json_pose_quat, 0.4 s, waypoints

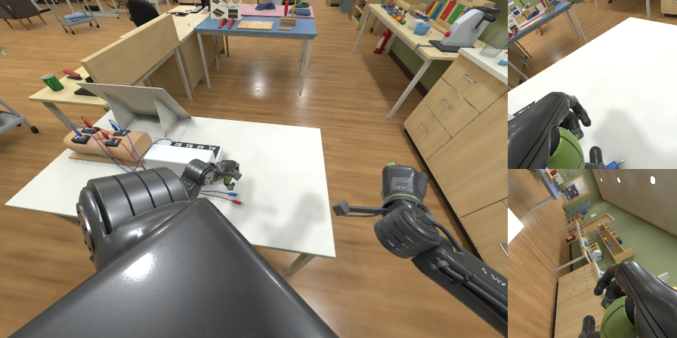R 509 -24 251, 60 -17 -78, 75 46 48, 18, tips 17 24 107, 17 70 107, 6 44 74, -10 41 65, -21 39 60. L 302 386 66, 14 -16 -98, -85 -52 -4, 18, tips 17 -24 106, 17 -70 108, 6 -44 74, -10 -40 66, -22 -39 60. Base. Head 45 52. Camera 75 54 650, 43 44 -79, 71 -71 0
{"right": {"position": [0.509, -0.024, 0.251], "rotation": [0.319, 0.510, 0.793, 0.096], "gripper": 0.018, "thumb": [0.017, 0.024, 0.107], "index": [0.017, 0.070, 0.107], "middle": [0.006, 0.044, 0.074], "ring": [-0.010, 0.041, 0.065], "little": [-0.021, 0.039, 0.060]}, "left": {"position": [0.302, 0.386, 0.066], "rotation": [0.034, 0.866, -0.488, 0.103], "gripper": 0.018, "thumb": [0.017, -0.024, 0.106], "index": [0.017, -0.070, 0.108], "middle": [0.006, -0.044, 0.074], "ring": [-0.010, -0.040, 0.066], "little": [-0.022, -0.039, 0.060]}, "base": [0.000, 0.000, 0.000], "head": [0.787, 0.907]}

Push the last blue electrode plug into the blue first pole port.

{"right": {"position": [0.509, -0.023, 0.251], "rotation": [0.322, 0.509, 0.792, 0.095], "gripper": 0.019, "thumb": [0.017, 0.023, 0.107], "ring": [-0.010, 0.041, 0.066], "little": [-0.022, 0.039, 0.060]}, "left": {"position": [0.254, 0.386, 0.043], "rotation": [0.093, 0.879, -0.422, 0.202], "thumb": [0.017, -0.022, 0.107], "index": [0.017, -0.071, 0.108], "ring": [-0.010, -0.041, 0.065], "little": [-0.021, -0.039, 0.059]}, "head": [0.785, 0.907]}
